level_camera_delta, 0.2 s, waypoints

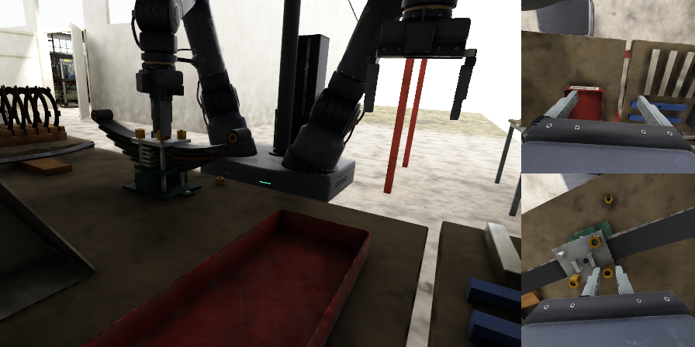R -208 105 676, 0 100 1, 68 1 -73, 27. L 231 24 489, 0 100 0, 85 0 -53, 110. Base. Camera 258, 1 28 96, 100 -5 0

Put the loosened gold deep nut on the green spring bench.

R500500500499560500500 L500500500
